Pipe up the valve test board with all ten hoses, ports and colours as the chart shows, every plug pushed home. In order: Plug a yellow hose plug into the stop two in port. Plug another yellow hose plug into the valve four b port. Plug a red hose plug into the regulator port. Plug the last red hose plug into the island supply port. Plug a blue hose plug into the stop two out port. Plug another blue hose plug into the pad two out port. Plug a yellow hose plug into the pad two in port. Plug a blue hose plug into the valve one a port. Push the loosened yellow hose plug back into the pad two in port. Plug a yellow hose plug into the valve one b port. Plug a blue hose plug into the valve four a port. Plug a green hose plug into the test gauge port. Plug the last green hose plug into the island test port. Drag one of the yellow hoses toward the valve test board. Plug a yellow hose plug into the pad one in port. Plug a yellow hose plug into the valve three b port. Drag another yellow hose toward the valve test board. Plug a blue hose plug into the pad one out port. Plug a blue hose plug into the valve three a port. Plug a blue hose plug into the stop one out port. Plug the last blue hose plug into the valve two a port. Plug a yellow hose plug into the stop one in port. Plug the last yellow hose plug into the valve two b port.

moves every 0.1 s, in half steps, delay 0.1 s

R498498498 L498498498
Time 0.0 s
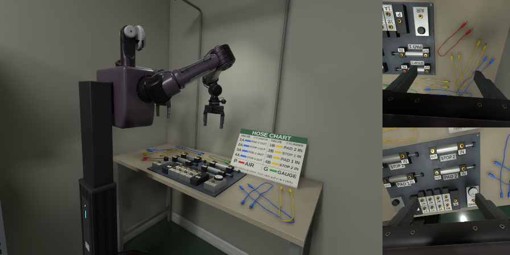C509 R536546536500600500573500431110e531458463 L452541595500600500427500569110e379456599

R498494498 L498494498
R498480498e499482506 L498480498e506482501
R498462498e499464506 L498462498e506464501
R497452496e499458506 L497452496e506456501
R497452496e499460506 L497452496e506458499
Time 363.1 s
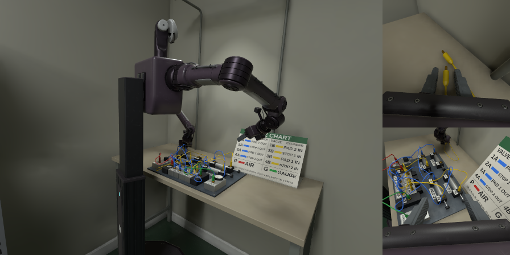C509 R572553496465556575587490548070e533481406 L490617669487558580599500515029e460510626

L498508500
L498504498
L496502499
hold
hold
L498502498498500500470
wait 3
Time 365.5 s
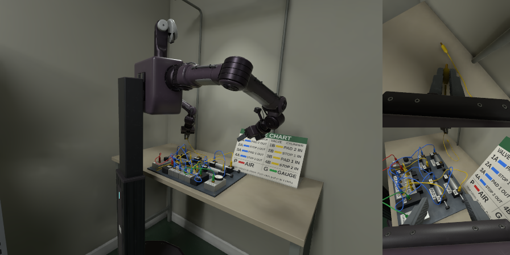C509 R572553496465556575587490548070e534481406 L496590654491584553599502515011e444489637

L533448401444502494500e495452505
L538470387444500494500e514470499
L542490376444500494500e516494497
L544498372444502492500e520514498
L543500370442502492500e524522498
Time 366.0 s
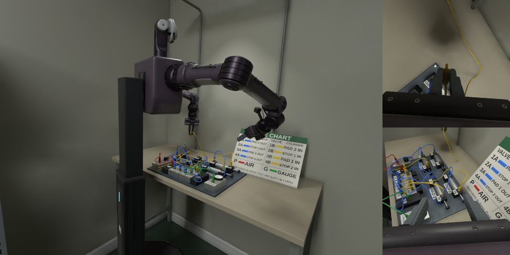C509 R572553496465556575587490548070e534481406 L504578629496599510599503513011e442480638

L544500372442502492500e526532495
L540506375443502490500
L535524392448500491500
L526546420456500492500
L517562448468500494500
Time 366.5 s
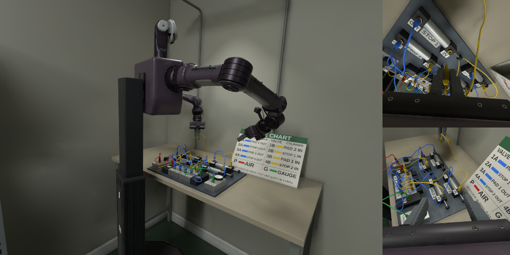C509 R572553496465556575587490548070e533482406 L517580593503589455600502509011e447489637

L507570474483500497500
L501564492
L498552498
L496538501
L496524501
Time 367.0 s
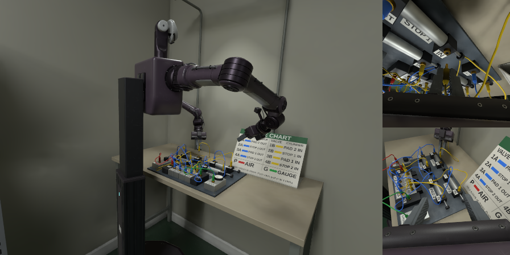C509 R572553496465556575587491548070e533482406 L520597586505581442600501509011e452500634

L498510500
hold
hold
hold
hold
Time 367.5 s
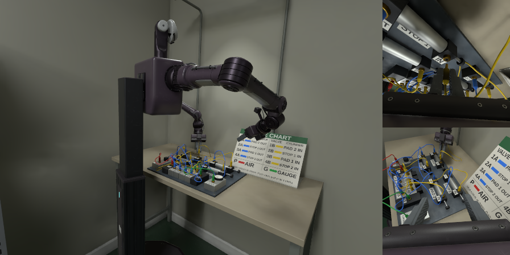C509 R572553496465556575587490548070e533482406 L520600586505582442600500509011e453502633

L496498503
hold
hold
hold
L496500501
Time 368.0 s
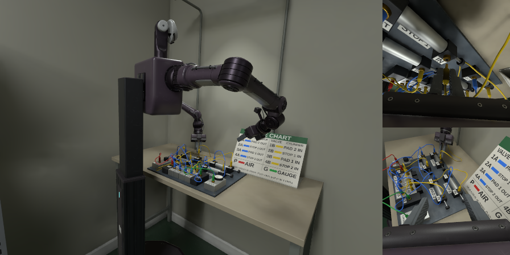C509 R572553496465556575587491548070e533482406 L520600586505582442600500509011e453501633

L496504501
L496510501
L498510500
L498510500
L496510499
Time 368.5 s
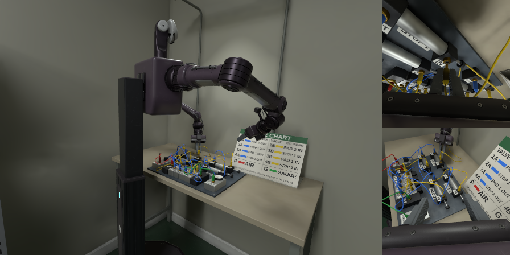C509 R572553496465556575587490548070e533482406 L519602586505582442600500509011e453502632

L496510499
L498510500
L496512503
L496514503
L496516503
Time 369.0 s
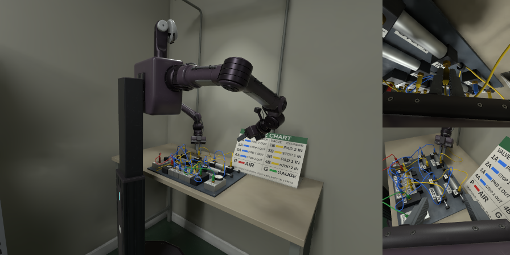C509 R572553495465556575587490548070e533482406 L519604586505581442600500509011e454504632

L496516503
L496520501
L496524501
L496524501
L498500502500500500500
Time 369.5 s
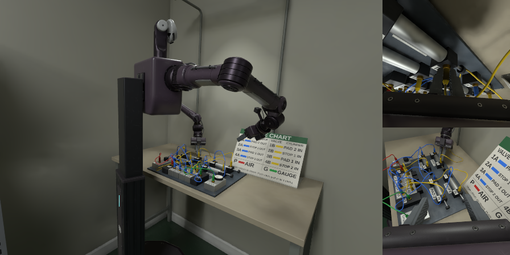C509 R572553495465556575587490548070e534482406 L519606586505581441600500509011e455505631

L498500502502500500500
hold
hold
hold
hold
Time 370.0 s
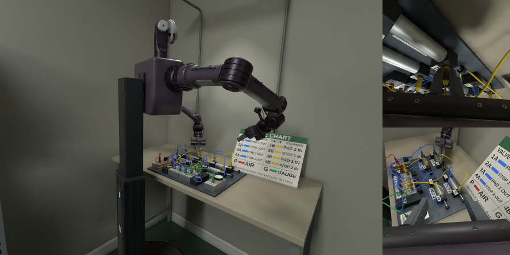C509 R572553496465556575587491548070e533482406 L519606586505581441600501509011e455505631

L496500501502498500512
hold
L496500503502500500500
hold
hold
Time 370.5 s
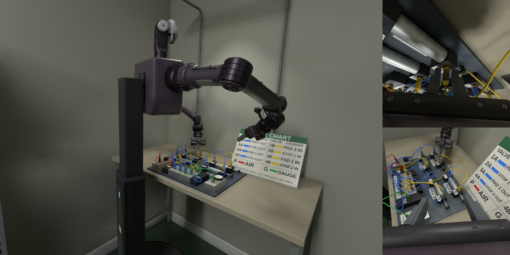C509 R572553496465556575587491548070e533482406 L519607586505581442600500509023e454505631

L496492503
L496480511
L497462519
L496444523500500500506
L493430526502500502500
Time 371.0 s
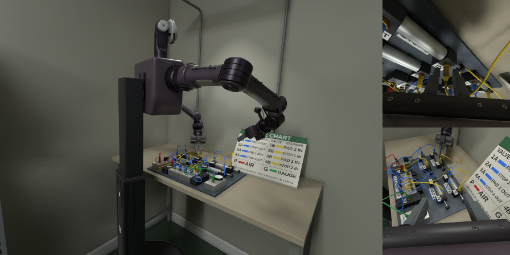C509 R572553496465556575587491548070e533482406 L519602588505582442600500509023e453502633

L488424533507498503500
L478442557520496507500
L467468585531492515500
L461488607540490517500e497462507
L455498622546488518500e497462505
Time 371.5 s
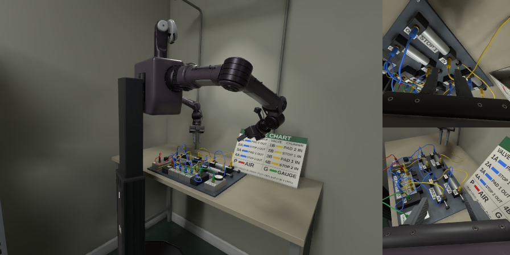C509 R572553496465556575587490548070e533482406 L516587599503587452599503512029e446492637

L454500626548488518500
L454500626550488517500
L452498629552486515500
L454498628551486511500
L454502624551486511500
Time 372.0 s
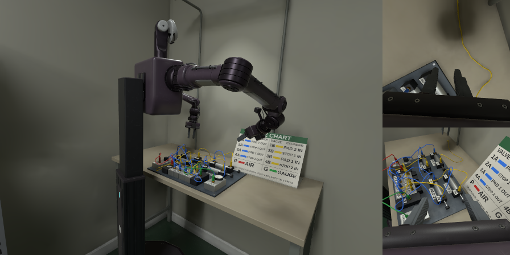C509 R572553496465556575587491548070e533482406 L503586636490599497595510529029e443485638

L456508618552488509500e516498497
L465524600548490507500
L475534576542490505500
L482532546527494503500
L492518522514498499500
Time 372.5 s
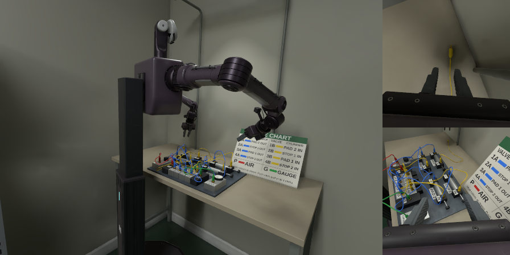C509 R572553496465556575587490548070e533482406 L494589663481592535591503542029e446486637

L495508507
L496502501502500500500
hold
hold
hold
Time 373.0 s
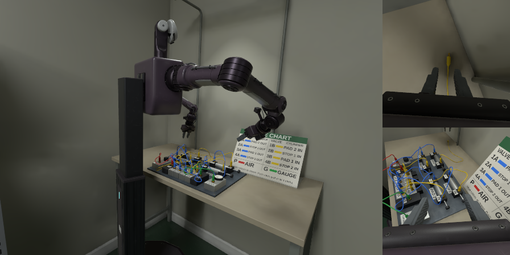C509 R572553496465556575587490548070e533482406 L493593668480588543590499544029e447487637

hold
L498500498
L497502496
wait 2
L498498500
hold
L497506505505500503500
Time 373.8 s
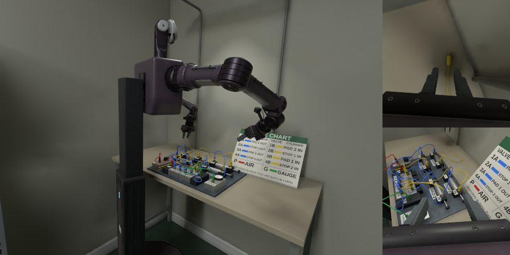C509 R572553496465556575587491548070e533482406 L493593667480588543590499543029e447487637

L496520511513500506500
L494540521525500512500
L492558532535500516500
L490568536540502519500
L490568536538502519500
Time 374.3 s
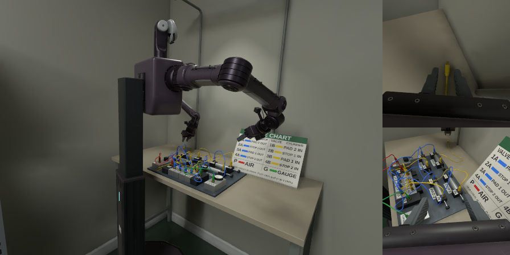C509 R572553496465556575587491548070e533482406 L491604673471574560590499543029e458495633

L491560528529502515500
L491550518518502507500
L492536510509502502500
L493522505
L494512503
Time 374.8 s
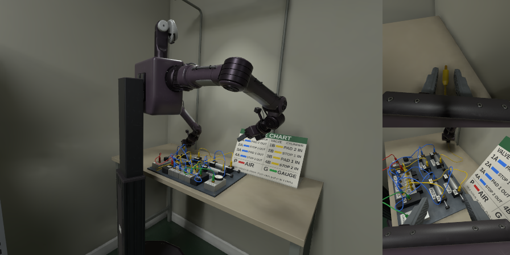C509 R572553496465556575587490548070e533482406 L490618679466559573591500542029e471515618

L498508500
L498506498
hold
hold
hold
L496502501500500500470
